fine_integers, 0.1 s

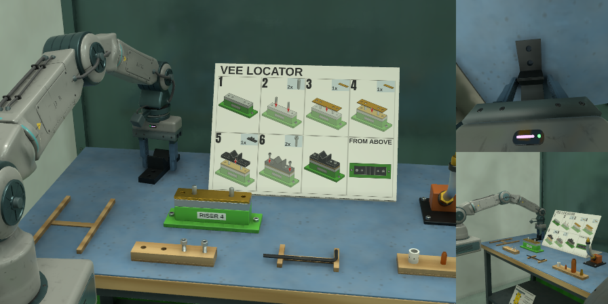R 742 -141 17, 0 -1 -100, 25 97 -1, 62. Base. Camera -792 -426 716, 92 7 -40, 7 -100 -1
74170,-14074,1738,-3974,-31155,135,6246,0,0,0

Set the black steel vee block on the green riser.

74179,-14071,1724,-4110,-31136,136,2246,7,0,3
